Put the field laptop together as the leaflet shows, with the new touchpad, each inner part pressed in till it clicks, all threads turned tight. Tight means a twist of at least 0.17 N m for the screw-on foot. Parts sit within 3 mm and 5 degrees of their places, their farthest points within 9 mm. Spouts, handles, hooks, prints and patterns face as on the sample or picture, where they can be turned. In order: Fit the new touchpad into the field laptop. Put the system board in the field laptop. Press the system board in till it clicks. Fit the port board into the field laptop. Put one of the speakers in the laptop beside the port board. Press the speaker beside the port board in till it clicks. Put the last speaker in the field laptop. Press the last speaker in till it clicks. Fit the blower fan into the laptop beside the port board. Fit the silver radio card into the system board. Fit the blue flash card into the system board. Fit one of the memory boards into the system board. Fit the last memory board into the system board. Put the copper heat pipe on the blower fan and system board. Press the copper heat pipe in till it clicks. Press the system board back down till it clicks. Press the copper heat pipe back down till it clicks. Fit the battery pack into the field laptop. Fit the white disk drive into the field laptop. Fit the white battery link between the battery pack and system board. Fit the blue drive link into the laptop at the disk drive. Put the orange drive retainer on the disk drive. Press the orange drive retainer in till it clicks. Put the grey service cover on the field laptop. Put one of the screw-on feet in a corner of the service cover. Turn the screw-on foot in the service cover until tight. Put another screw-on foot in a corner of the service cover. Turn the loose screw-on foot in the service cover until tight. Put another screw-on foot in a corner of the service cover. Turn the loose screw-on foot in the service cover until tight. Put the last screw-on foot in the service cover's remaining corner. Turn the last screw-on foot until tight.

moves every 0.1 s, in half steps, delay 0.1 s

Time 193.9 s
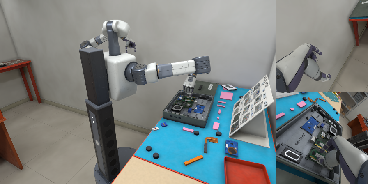C525 R592643539500600500449500414012t515528624i515566625m507544570r490541563l479539557e587573488 L482584661500600500415500447051t515498625i515408625m506457575r490460566l478461559e385568646

R505440487500548500500m500500502r500500502l500500503e495478469
R509466481500574500500m500500502e494488457
R513486475500592500500r500500502e494502441
R515490474500596500500m500500502r500500502e491512430
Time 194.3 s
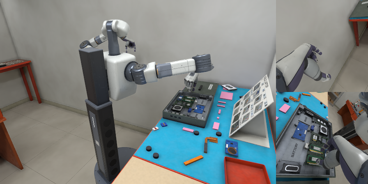C525 R594635536500600500418500443016t515525625i515569625m507544572r490541565l479539559e586571480 L482584661500600500415500447051t515498625i515408625m506457575r490460566l478461559e385568646

R513492475501596502500e487510425
R512494473500598500500e482510418
R511492475500596500500m499500501e476510415
R513492475500596500500i500499500e468512407
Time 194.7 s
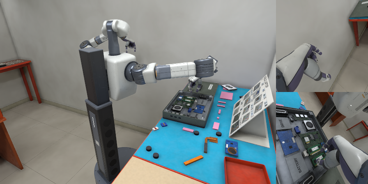C525 R596633531500600500400500504016t515525625i515569625m507544574r490541566l479539560e583573465 L482584661500600500415500447051t515498625i515408625m506457575r490460566l478461559e385568646

R513494475502596499500e463518405
R512494473500596500500e455520402
R510494474500596500500
R510494474500598500500
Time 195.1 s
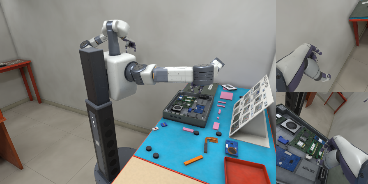C525 R598632527500600500417500556016t515525625i515568625m506543574r490541566l479539560e578575452 L482583661500600500415500447051t515498625i515408625m506457575r490460566l478461559e385568646

R511496475500598500500
R513496475502596499500
R513496475502596499500
R511496475500596500500
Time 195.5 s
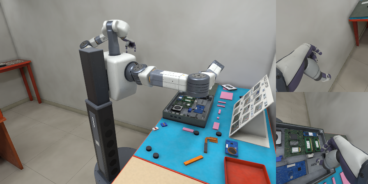C525 R601631522500600500468500595016t515525625i515568625m506543574r490541566l479539560e567582435 L482584661500600500415500447051t515498625i515408625m506457575r490460566l478461559e385568646

R511496475500596500500
R511496475500596500500
R511496475500596500500e459528470
R511496475500598500500e468526477
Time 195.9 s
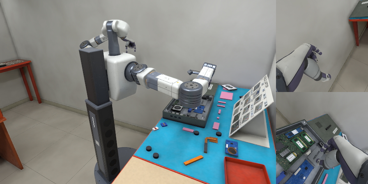C525 R603631517500600500531500595016t515525625i515568625m506543574r490541566l479539560e557588425 L482584661500600500415500447051t515498625i515408625m506457575r490460566l478461559e385568646

R513498475502598499500
R513498475500598500500
R514500477500598500500
R514498477500598500500
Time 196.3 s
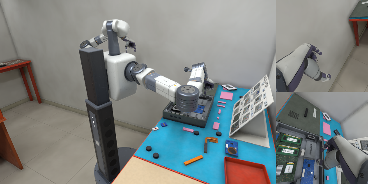C525 R605630512500600500586500551016t515525625i515568625m506543574r490541566l479539560e553591422 L482584661500600500415500447051t515498625i515408625m506457575r490460566l478461559e385568646

R514500477500598500500
R513498475500598500500
R513500475498598501500
R513500475498598501500
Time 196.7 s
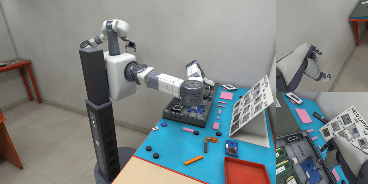C525 R608630507500600501599500489016t515525625i515568625m506543574r490541566l479539560e561586428 L482584661500600500415500447051t515498625i515408625m506457575r490460566l478461559e385568646

R514502477498598501500
R513502475498598501500
R513502475499598503500e546468561
R513502475499598503500e541468559
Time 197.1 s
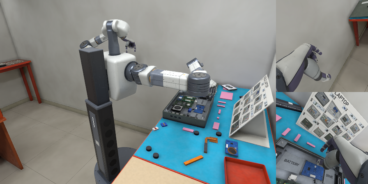C525 R610630503501600501578500438016t515525625i515568625m506543574r490541566l479539560e568581436 L482584661500600500415500447051t515498625i515408625m506457575r490460566l478461559e385568646

R513502475498598501500e535462555
R511504475498594501500e528460549
R511504480500580500500e519460538
R508506483500560500500e512472527
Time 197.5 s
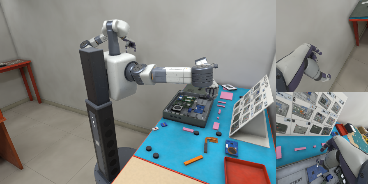C525 R612630498500600500526500403016t515525625i515568625m506543574r490541566l479539560e575575446 L482583661500600500415500447051t515498625i515408625m506457575r490460566l478461559e385568646

R505504491500534500500e506486515
Re503496507
hold
hold
